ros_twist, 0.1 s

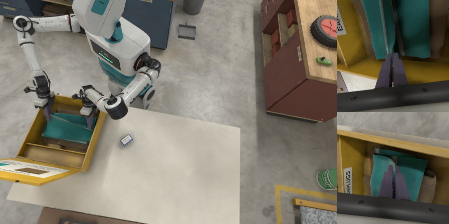R 561 -141 89, 43 23 -87, -77 -41 -49, 3. L 442 84 89, 42 23 -88, -77 -42 -48, 4. Base. Camera 586 634 1330, -39 -17 -90, -60 79 11

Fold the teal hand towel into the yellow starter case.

right_twist: {linear: {x: -0.046, y: -0.025, z: -0.028}, angular: {x: 0.00, y: -0.04, z: 0.00}}
right_gripper: {position: 0.000}
left_twist: {linear: {x: -0.052, y: -0.028, z: -0.026}, angular: {x: 0.02, y: -0.05, z: 0.00}}
left_gripper: {position: 0.000}
cmd_vel: {linear: {x: 0.000, y: 0.000}, angular: {z: 0.00}}
